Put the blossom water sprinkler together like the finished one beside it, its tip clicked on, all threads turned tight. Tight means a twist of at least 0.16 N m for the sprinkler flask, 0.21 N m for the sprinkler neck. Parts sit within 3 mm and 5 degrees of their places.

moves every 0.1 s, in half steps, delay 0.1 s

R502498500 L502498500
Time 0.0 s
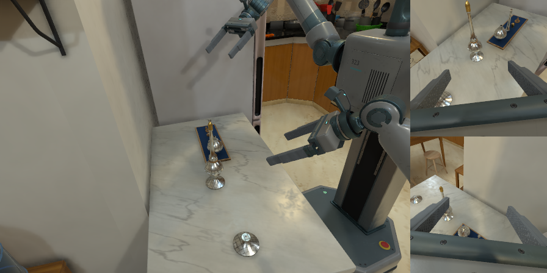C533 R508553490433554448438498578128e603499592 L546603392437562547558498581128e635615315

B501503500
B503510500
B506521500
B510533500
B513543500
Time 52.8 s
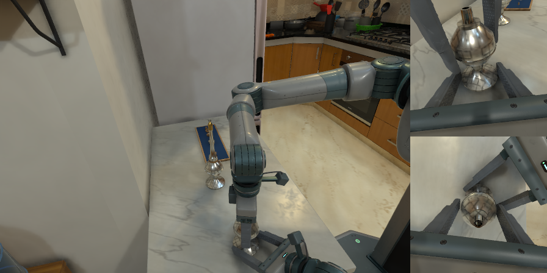C533 R517649356500600500493500400082e531581439 L516662357444545569578500563079e627651271

R502498500500376500500
R502498500500374500500
R502498500502374500500
R502498500502374500500
R502498500500376500500e498490494
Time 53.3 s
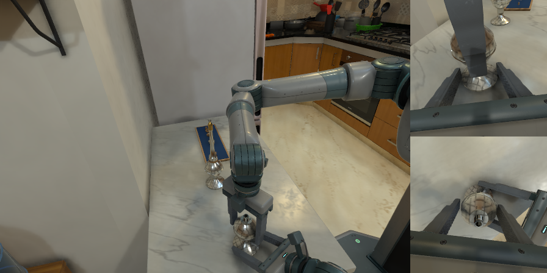C533 R517649356500600500581500441082e531579439 L516662357444546569578500563079e627651271

R502498500500382500500
R502496500500416500500
hold
hold
R502498500500498500460
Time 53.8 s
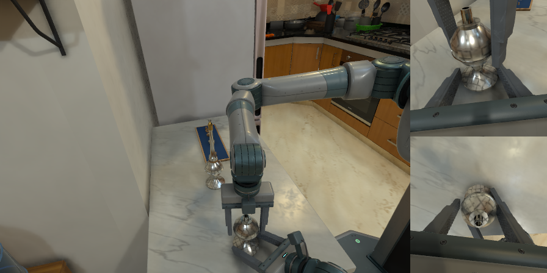C533 R517649356500600500600500500082e531577439 L516662357444546569578500563079e627651271

R502498500500500500460
R502498500500500500460
R502498500500500500490
R502498500500506500490
R502498500500542500490
R502498500500582500500
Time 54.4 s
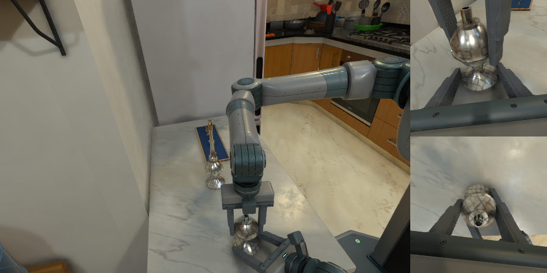C533 R517649356500600500600500500070e531577439 L516662357444545569578500563079e627651271

R502500500500614502500e500508496
R502500500500626502500
R502500500500630502500
R502500500500630502500e500510496
R502500500500630502500
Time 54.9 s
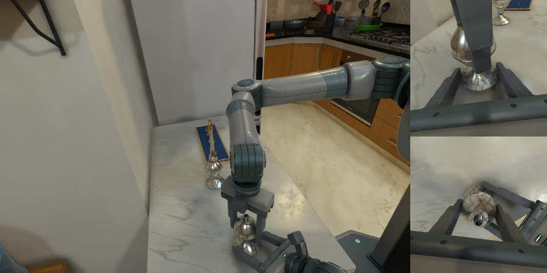C533 R517649356500600500574500433070e531579439 L516662357444545569578500563079e627651271

R502500500500630502500
R502500500500630502500
R502500500500630502500e500506496
R502500500500628502500
R502500500500626502500
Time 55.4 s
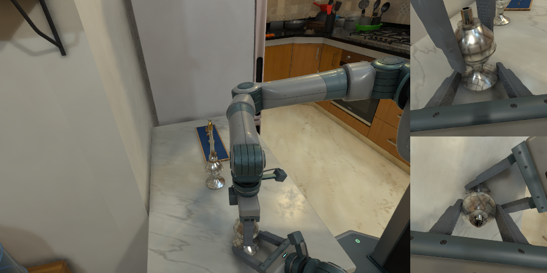C533 R517649356500600500489500401070e531581439 L516662357444546569578500563079e627651271

R502500500500618502500
R502500500500604502500
R502500500500582502500
R502500500500560502500
R502500500500536502500
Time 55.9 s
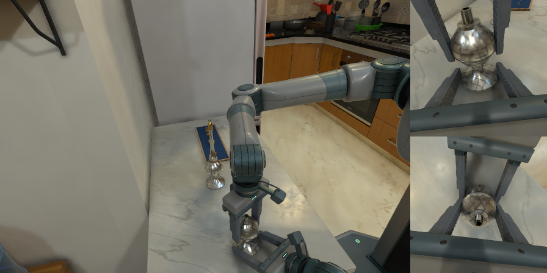C533 R517649356500600500417500444070e532583439 L516662357444545570578500562079e627651271

hold
hold
hold
R502500500500502500500
hold
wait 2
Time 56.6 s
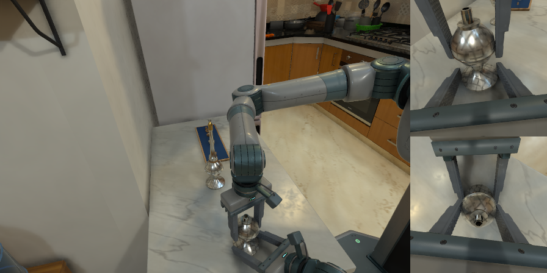C533 R517649356500600500412500453070e532583439 L516662357445546570578500562079e627651271

R502500500500502502521
hold
hold
R502496498500500500500
R502496498500478500500e498492496
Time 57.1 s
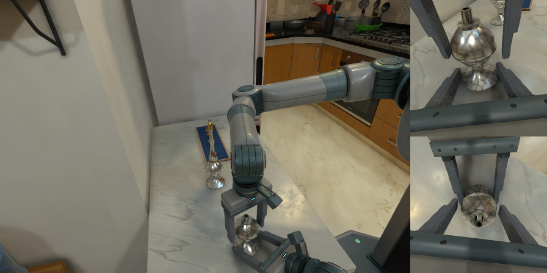C533 R517650356499600500411500454091e532584439 L516662357444546569578500563079e627651271

R502496498500440500500
R502498500500406500500
R502498500500388500500
R502498502500382500500e498490496
R502498500502380500500
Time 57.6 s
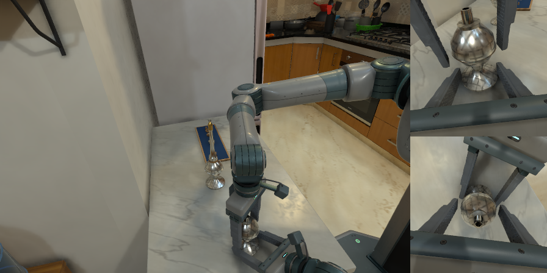C533 R517649356500600500453500412091e532582440 L516662357444546569578500563079e627651271

R502498500502380500500
R502498498500380500500
R502498500500380498500e498490496
R502498500500380500500
R502490500502402500500
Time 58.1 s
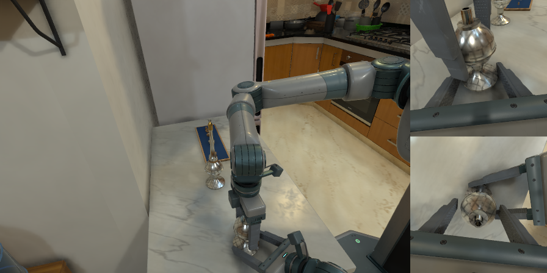C533 R517649356500600500530500405091e531580440 L516662357444546569578500563079e627651271

R502480500500440500500
R502458500500474500500
R502432502
R503414508500496502500
R506410523502492504500
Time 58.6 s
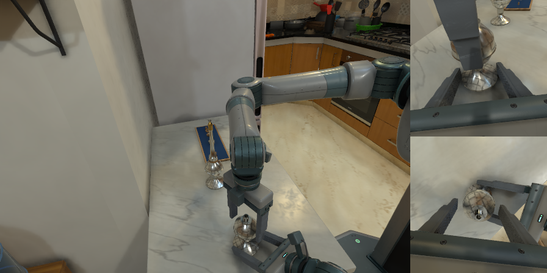C533 R517640356499600500562500422091e531574440 L516662357444546569578500563079e627651271

R508424545501486510500e503452538
R511446569503478514500
R511470591503472518500
R513490607504466522500
R515502618504462522500
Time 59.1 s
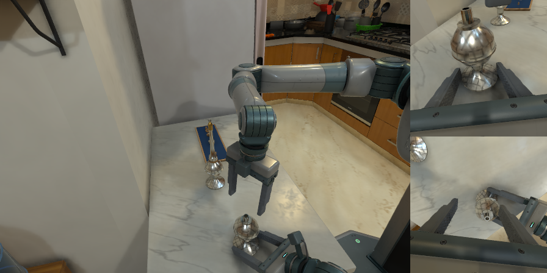C533 R519630368490600500572507431091e532567450 L516662357444546569578500563079e627651271

R517508620504460524500
R516510622504460524500
R516510622504460524500
R514508622504460522497e573502634
R510508621507460519500
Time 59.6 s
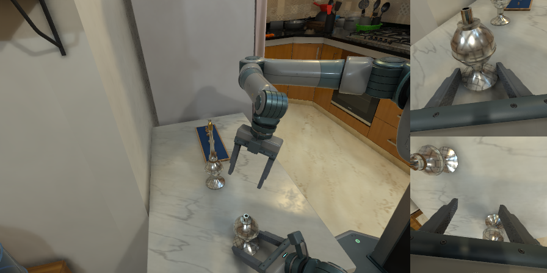C533 R522632394472596497586523454090e542568477 L516662357444546569578500563079e627651271

R506508625511460513497
R500510628517460507500
R493510632522460502496
R489510634524460498500
R487510637526462496496
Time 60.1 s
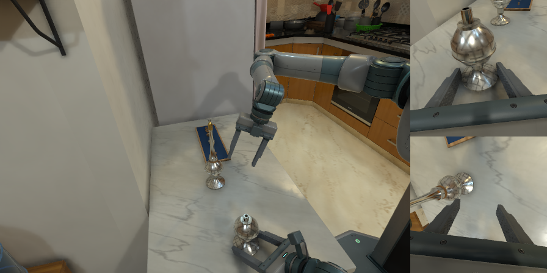C533 R521634421466594497593533484081e561569503 L516662357444546569578500563079e627651271

R487510637526462496500
R487510637526460496496
R487510637526460496500
R487510639526460498496
R487510637526460498500
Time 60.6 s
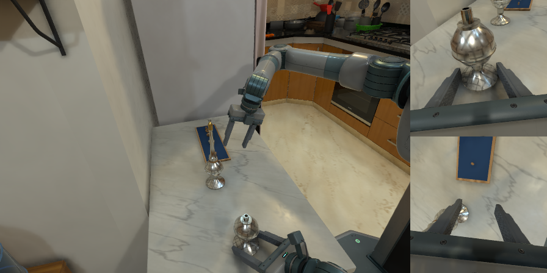C533 R518637453469595506593529521069e583569521 L516662357444546569578500563079e627651271

R485510637526460498496
R485510637526460496500
R485510637528460496496
R485510637528460496500
R485508637526460498496
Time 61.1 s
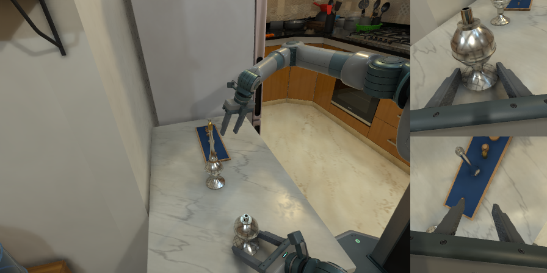C533 R514639479469594514585521549061e596569527 L516662357444546569578500563079e627651271

R481508637526460498500e555502518 Le500500502
R473506632526462498500e541504513
R460508623524464498500e520506506
R445508608522466500500
R430512595520470500500
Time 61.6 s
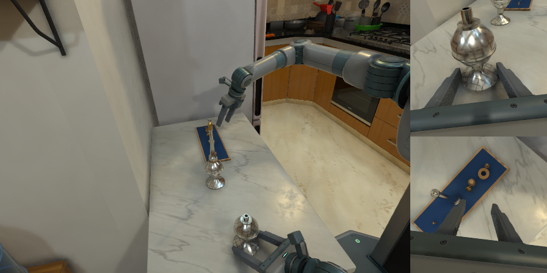C533 R508642507466592521568508573057e606568531 L516662357444546569578500563079e627651271

R428516574516476501497
R433520555514482501500
R451522536510488503500
R470520518506492502500
R487516507
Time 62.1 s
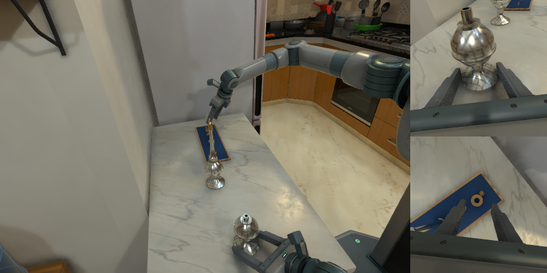C533 R495646521462589525556500583057e601569529 L516662357444546569578500563079e627651271

hold
hold
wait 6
R502496498
hold
hold
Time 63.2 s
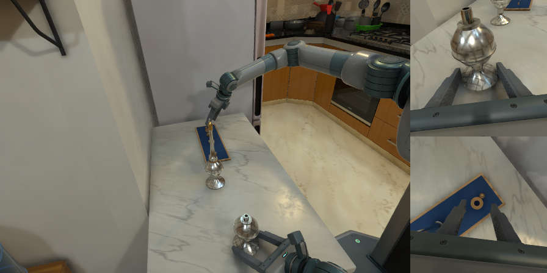C533 R494648522462589525555500584054e599569529 L516662357444546569578500563079e627651271

R494506502
R488518505
R479538508500500498500
R477550510
R481552509
R490544505
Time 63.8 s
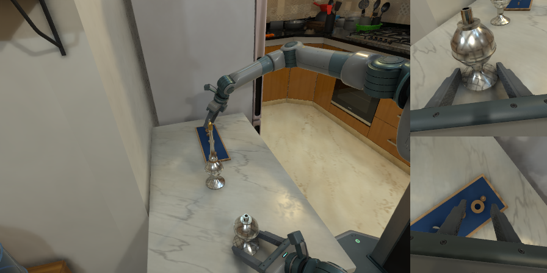C533 R490655523462589525555500584054e594570526 L516662357444546569578500563079e627651271

R498530504
R500518500
hold
hold
hold
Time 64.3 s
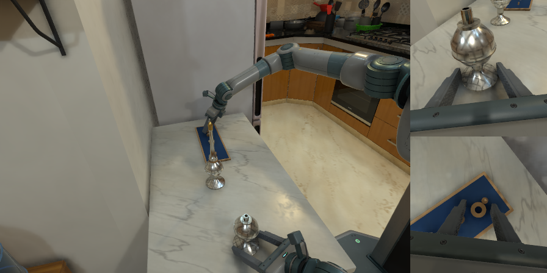C533 R488661524462589525555500584054e592571526 L516662357444546569578500563079e627651271

R504498498500498500476
hold
hold
hold
hold
hold
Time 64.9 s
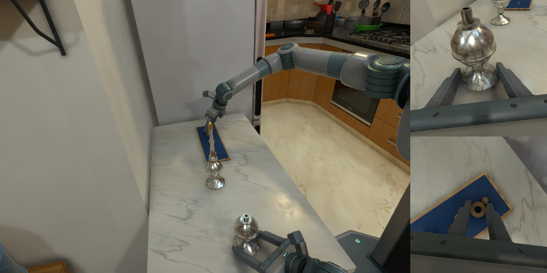C533 R489661524462589525554500584033e592571526 L516662357444546569578500563079e627651271

R502490500
R502482500
R504468498
R509454493
R523444484500498500500
R541442469500494500500
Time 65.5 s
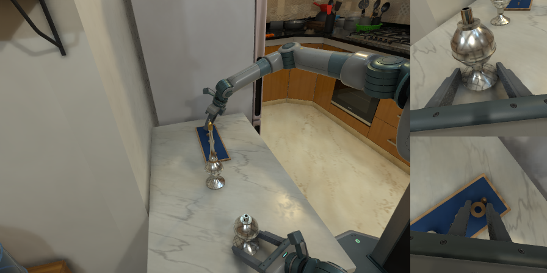C533 R489656523462589525554500584033e594570526 L516662357444546569578500563079e627651271

R564450453500490500500
R578460434500486500500
R579468414500482500500e551496518
R568474397498478500500e533500511
R552476380498476500500e510502503
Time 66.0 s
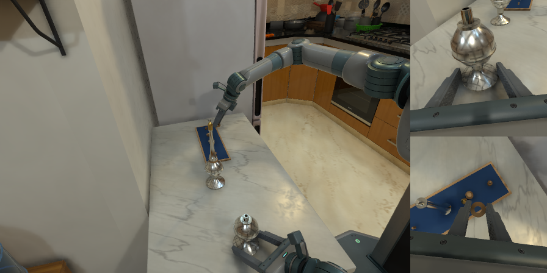C533 R503647511460589522546500589033e605568531 L516662357444546569578500563079e627651271

R539476369498474498500e488502497
R529474362500474498500
R525474360500474498500
R523474359500472500500
R523474359498472500500
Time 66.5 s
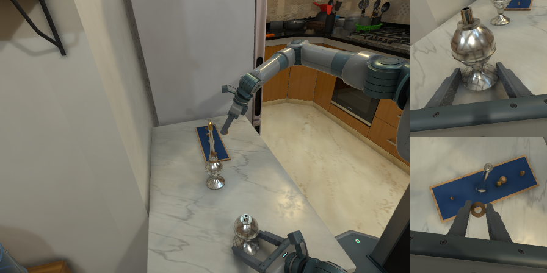C533 R510641481457589513527499596033e601569529 L516662357444546569578500563079e627651271

R523472359498472500500
R523474359498474500500
R523474359500474500500e419502463
R523474359500474500500e413496455 Le500496502
R523472359500472500500
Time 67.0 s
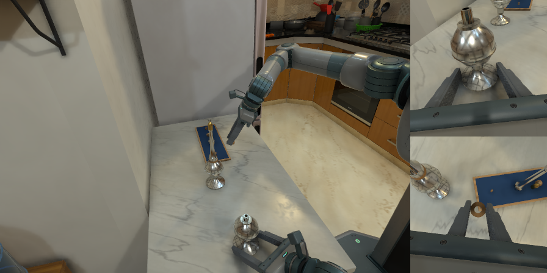C533 R515636451455589504508500600033e586569523 L516662357444546569578500563079e627651271

R525474360500472500500
R525474360500472500500
R525474360500474500500
R523474359498474500500e400490416
R519472359498474498500e405488408
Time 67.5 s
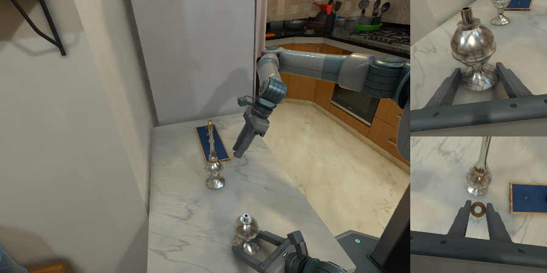C533 R519632425455589496490499600033e570569512 L516662357444546569578500563079e627651271

R511472360498474500500e408482400
R505474360500474500500
R497474359500474500500
R491474359500474500500
R487474359498474500500
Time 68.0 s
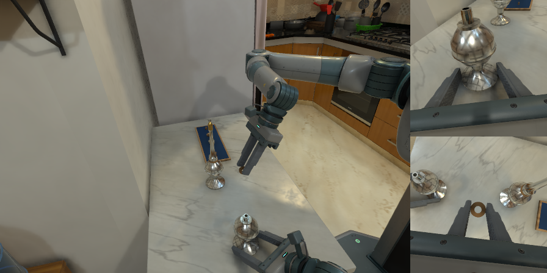C533 R520626395457589488472500596033e550566491 L516662357444546569578500563079e627651271

R487474361498474500500
R487474363498474500500
R489478367500476502500
R489488383500478502500
R492502405500482502500
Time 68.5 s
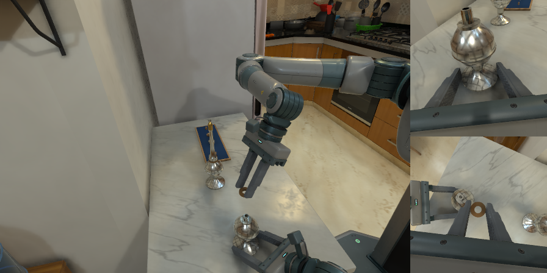C533 R517622366460590480455500589033e537563466 L516662357444546569578500563079e627651271

R495516437
R499526462498492500500
R501526482
R502520494
R502512500
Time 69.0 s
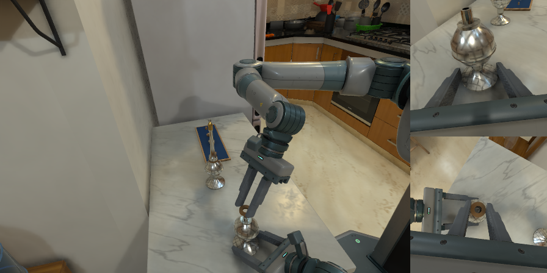C533 R516626355462589477448500585033e534566455 L516662357444546569578500563079e627651271

hold
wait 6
R504500500
hold
hold
hold
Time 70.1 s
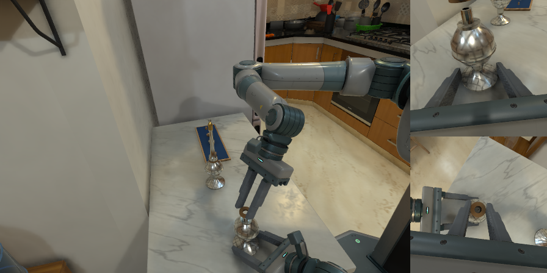C533 R516627355462589477448500585033e534567455 L516662357444546569578500563079e627651271

R502500498
R502502498
R504508498
R504512498
R504516498e498506496
R504516498e498506496
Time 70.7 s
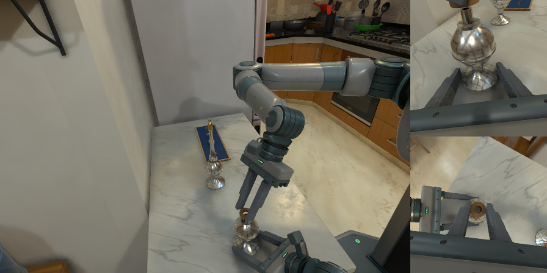C533 R516629355462589477448500585033e534567455 L516662357444546569578500563079e627651271

R502518498e498506496
R502518500
R502516500
R502512500500500502517
hold
